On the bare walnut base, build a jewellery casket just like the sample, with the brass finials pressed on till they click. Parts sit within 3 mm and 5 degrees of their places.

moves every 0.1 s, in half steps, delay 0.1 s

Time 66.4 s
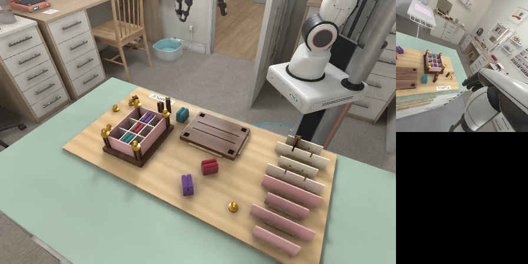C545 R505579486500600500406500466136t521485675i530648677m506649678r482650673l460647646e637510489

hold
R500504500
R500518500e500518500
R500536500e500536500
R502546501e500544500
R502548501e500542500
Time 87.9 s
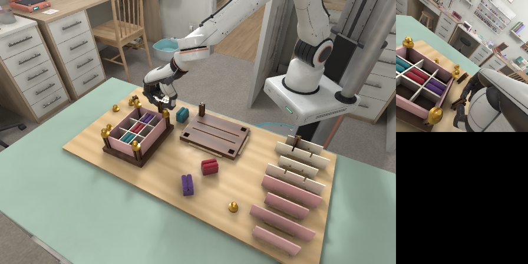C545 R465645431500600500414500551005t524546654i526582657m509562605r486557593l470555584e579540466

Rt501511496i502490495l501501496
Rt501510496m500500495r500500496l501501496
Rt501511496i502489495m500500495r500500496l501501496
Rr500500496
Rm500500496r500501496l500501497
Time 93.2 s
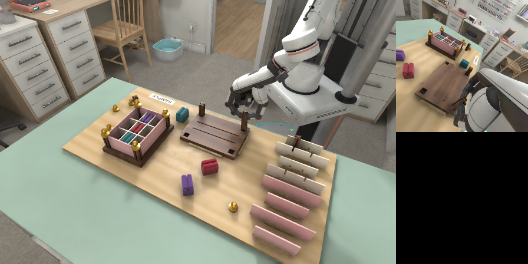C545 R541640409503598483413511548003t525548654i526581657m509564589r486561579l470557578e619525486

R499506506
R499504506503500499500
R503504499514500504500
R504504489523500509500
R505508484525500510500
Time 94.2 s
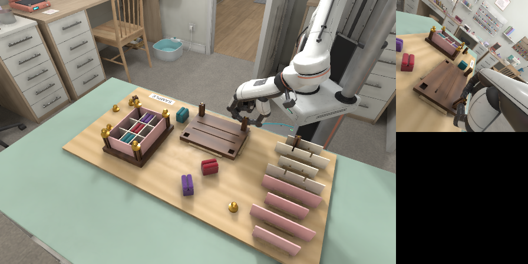C545 R542644408497600504413495548003t525548654i526581657m509564589r486561579l470557578e613527473

R501500503500500500500
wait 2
Rt501508497i501492496l500499501
Rt500503499i500497499
Rt500499500i500501500l500501500
Rt500498500l501501500
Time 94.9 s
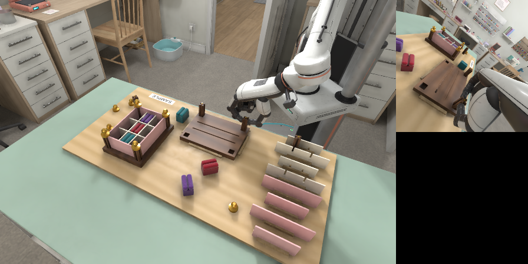C545 R542644408497600504413495548004t525547654i526582657m509564589r486561579l469557578e613527473

Rt500498500i500502500
R500500500t500498500i500502500l501500500
Rt500494501i499507500m500499502r500499502l501500501
Rt500493500i499509499m500499508l501499503
Rt500496500m500499508r500497509l501498504
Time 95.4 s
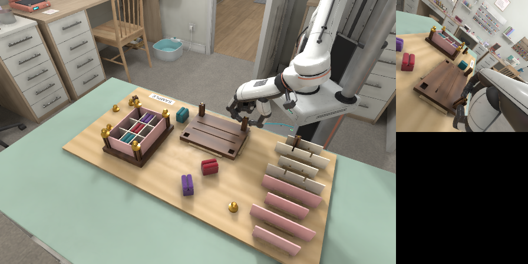C545 R542644407497600504413495548013t525541655i525589657m509562592r486560581l470557579e613527473

Rt500500499m500500509r500498506l501498504
Rt500501500m500500508r500496506l500500503
Rm500500507r500498505l500500502
hold
Rm500500502r500500503
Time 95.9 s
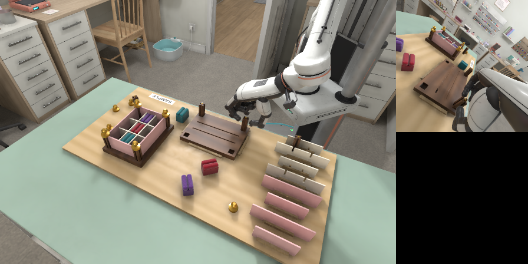C545 R542644407497600504413495548016t525540654i525593656m509562604r486556591l469555584e613527473

Rr500501502
Rr500501502
hold
R501496503r499500501
R501482503
R502466501r500500501
R509454496500498500500
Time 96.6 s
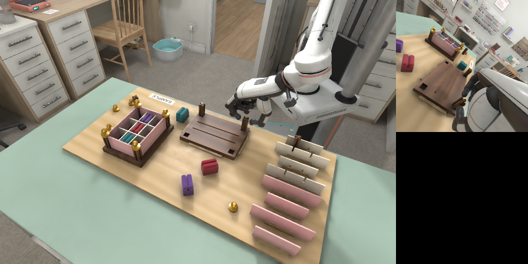C545 R542641407497600504413495548016t525540655i525593656m509562605r486557593l469555584e614527475

R522450490500496500500
R547462479499494497500
R570476467499492497500
R581488459498492499500
R582494457498492496500
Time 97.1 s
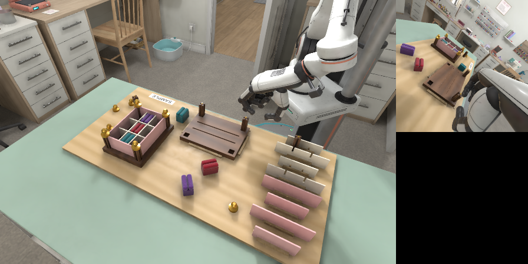C545 R556632400496600503410495543016t525540655i525593656m509562605r486557594l470555584e618526478

R580500461499492495500
R575504462498492496500
R566508466496492495500
R558508471496492495500
R547512479498494496500
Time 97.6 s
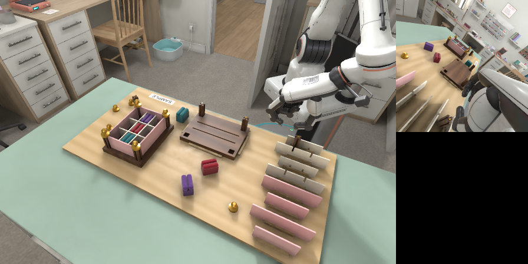C545 R575633389498600501407498537016t525540655i525593656m509562605r486557594l470555584e620527475

R538514483498496496500
R525516489499496497500
R515514495499498497500
R505510499
hold
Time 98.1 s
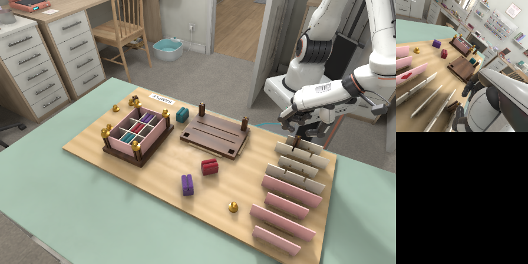C545 R581637386499600501406499535016t525540655i525593656m509562605r486557594l470555584e620527472

hold
hold
R502498501
hold
hold
hold
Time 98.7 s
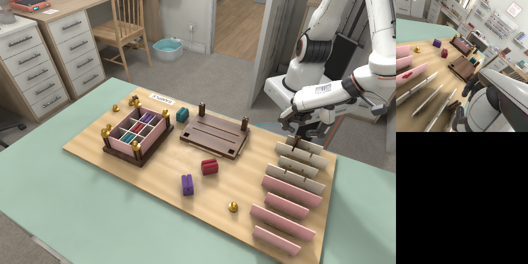C545 R582637386500600500406500535016t525540655i525593656m509562605r486557594l470555584e620527472

R499512502500502500500
R499524502
R499530502500502500500
R501528503
R501524503
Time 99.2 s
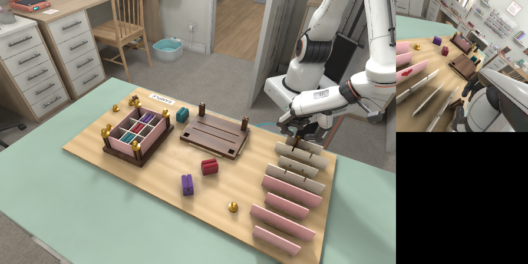C545 R582643386500600501407500536016t525540655i525593656m509562605r486557594l470555584e620528469

R499516502
R499506502
hold
hold
hold
Rt500503500i500498500
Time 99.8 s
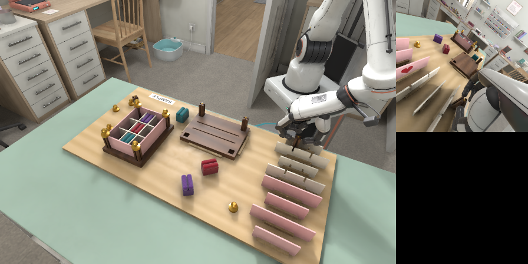C545 R582645386500600500407500536015t525540655i525593656m509562605r486557594l470555584e620528468

Rt500505500i500496500
Ri500496500
Ri500495500
Rt500502500i500495500
hold
Rt500502500i501495500
